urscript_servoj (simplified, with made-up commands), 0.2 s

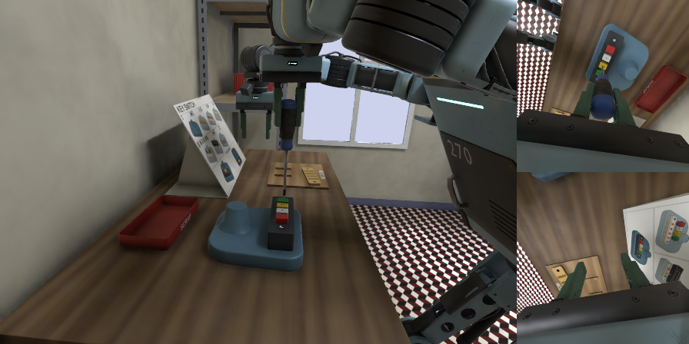R joints 126 40 -92 83 -83 95 -48, 575 -257 183, -1 0 -100, 100 1 -1, 58. L joints 134 13 -85 86 107 -100 -5, 486 16 269, -1 -1 -100, 98 19 -1, 29. Torso joints 406. Base. Camera 487 644 364, 8 -95 -31, -100 -9 2
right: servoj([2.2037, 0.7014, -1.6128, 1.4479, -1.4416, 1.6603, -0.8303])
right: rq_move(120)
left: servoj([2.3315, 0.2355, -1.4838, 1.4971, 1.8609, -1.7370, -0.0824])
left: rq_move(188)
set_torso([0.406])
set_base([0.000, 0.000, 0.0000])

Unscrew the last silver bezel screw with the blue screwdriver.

right: servoj([2.1981, 0.7010, -1.6150, 1.4477, -1.4430, 1.6571, -0.8305])
left: servoj([2.2894, 0.2938, -1.4376, 1.5466, 1.8291, -1.7794, -0.5735])
left: rq_move(255)
set_torso([0.408])
